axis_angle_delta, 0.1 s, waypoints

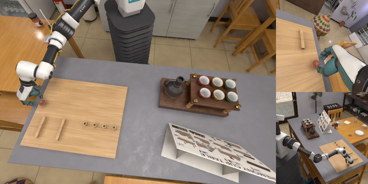R 382 -777 69, 0 0 -100, 34 -94 0, 31, tips 15 24 124, 24 70 126, 7 70 125, -10 40 66, -21 39 59. Base. Camera 861 -362 791, -36 19 -91, 42 91 3

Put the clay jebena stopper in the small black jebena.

position: 0.0 0.0 -1.9; rotation: -0.59 0.28 0.76 0.1; gripper: 3.1; thumb: 0.0 0.0 0.0; index: 0.0 0.0 0.0; middle: 0.0 0.0 0.0; ring: 0.0 0.0 0.0; little: 0.1 0.0 0.0
base: 0.0 0.0 0.0
